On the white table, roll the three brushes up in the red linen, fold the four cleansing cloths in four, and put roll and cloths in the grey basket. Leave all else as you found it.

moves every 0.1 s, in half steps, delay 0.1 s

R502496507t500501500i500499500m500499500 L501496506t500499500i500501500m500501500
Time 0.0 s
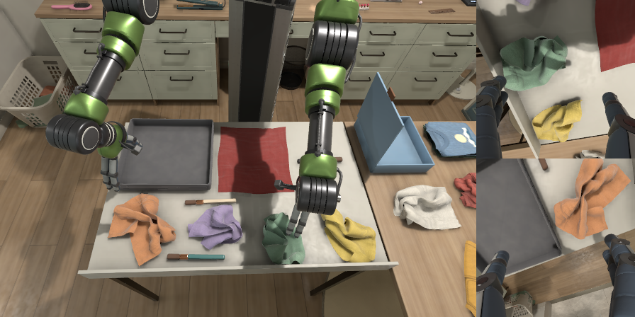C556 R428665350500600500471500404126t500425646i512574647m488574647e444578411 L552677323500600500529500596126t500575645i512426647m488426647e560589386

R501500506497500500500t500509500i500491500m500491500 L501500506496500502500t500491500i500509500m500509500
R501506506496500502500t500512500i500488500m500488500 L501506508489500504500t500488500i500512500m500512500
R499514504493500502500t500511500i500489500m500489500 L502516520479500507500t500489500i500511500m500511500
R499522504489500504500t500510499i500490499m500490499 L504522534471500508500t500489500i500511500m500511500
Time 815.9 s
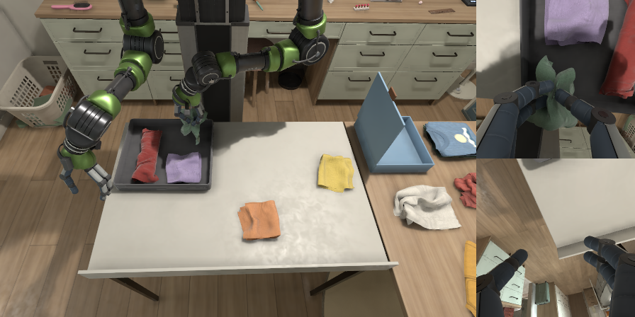C556 R403674332501591458598491484077t500452645i512546646m488546646e434628438 L467682408500600499400500497002t500506644i512489646m488486645e564626442

hold
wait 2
L500490503500502500500
L502478504500506500500
L504464508501510498500
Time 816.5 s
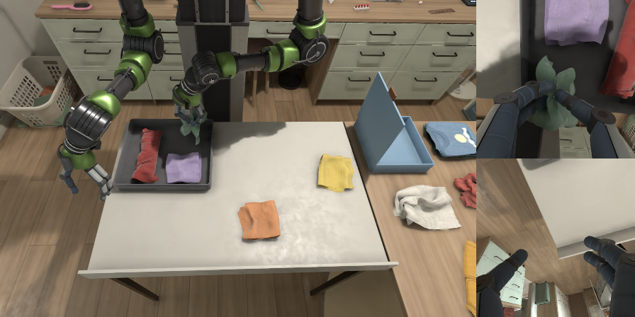C556 R403674332501591458598491484077t500452645i512546646m488546646e434628438 L467681408500600499400500497002t500506644i512489646m488486645e564626442

L507456513503514500500
L512462527503522500500
L516476541502526501500
L519490551500528500500
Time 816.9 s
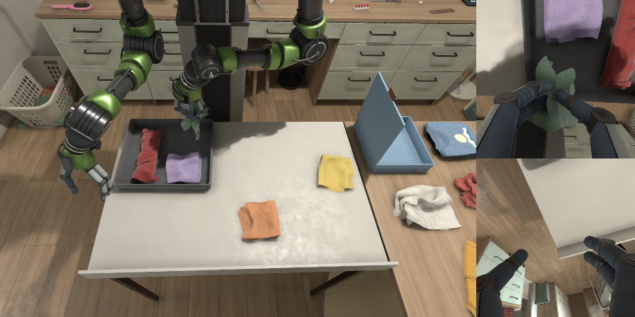C556 R403674332501591458598491484077t500452645i512546646m488546646e434628438 L468675410500600500400500506002t500506644i512489646m488486645e565625443

L516498554500526500500
L512512546500520500500
L507524533500514500500
L502528520
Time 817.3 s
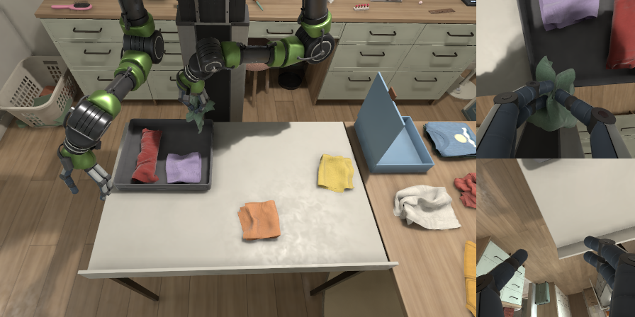C556 R403674332501591458598491484077t500452645i512546646m488546646e434628438 L470675417500600500402500519002t500506644i512489646m488486645e569624442

L500526510
hold
L500508503
hold
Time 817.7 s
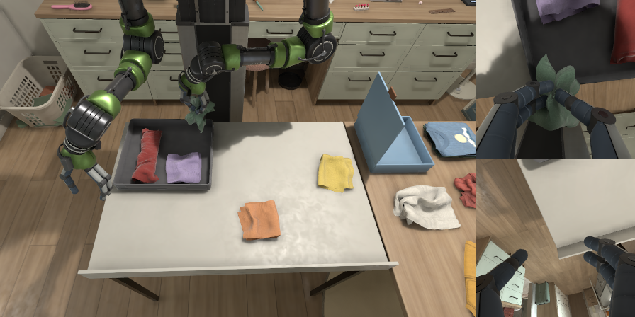C556 R403674332501591458598491484077t500452645i512546646m488546646e434628438 L470679420500600500402500522002t500506644i512489646m488486645e570624442

hold
hold
hold
hold
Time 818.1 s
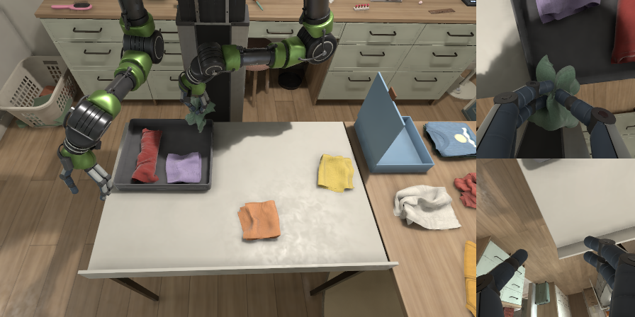C556 R403674332501591458598491484077t500452645i512546646m488546646e434628438 L470679420500600500402500522002t500506644i512489646m488486645e570624442

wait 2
L499500502
L500510500
L497520498
L493530489
L485534478500498500500
L479528465500496500500
